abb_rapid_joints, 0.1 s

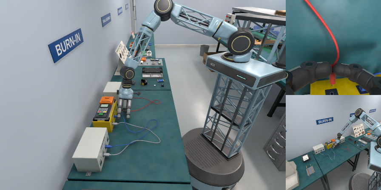R joints 49 67 32 95 -42 23 -61, 728 -255 35, 19 16 -97, 42 88 23, 1, tips 0 -15 158, 30 110 168, 0 10 161, -30 110 168. Torso joints 660. Base. Camera 990 620 756, -35 -76 -55, -90 43 -2
MoveAbsJ [49.2,66.8,32.3,95.2,-41.7,23.4,-61.2], vmax, fine, tool0;
g_MoveTo 0.8;
Set_thumb [0.0,-14.5,157.9];
Set_index [30.3,110.0,167.7];
Set_middle [0.0,9.5,160.6];
Set_ring [-30.3,110.0,167.6];
Set_torso [659.9];
Set_base [0.0,0.0,0.0];

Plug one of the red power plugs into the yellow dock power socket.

MoveAbsJ [49.3,66.7,32.3,95.1,-41.8,23.2,-61.3], vmax, fine, tool0;
g_MoveTo 0.0;
Set_thumb [0.0,-12.5,156.8];
Set_index [30.3,110.1,167.6];
Set_middle [0.0,5.5,158.5];
Set_ring [-30.3,109.4,168.3];
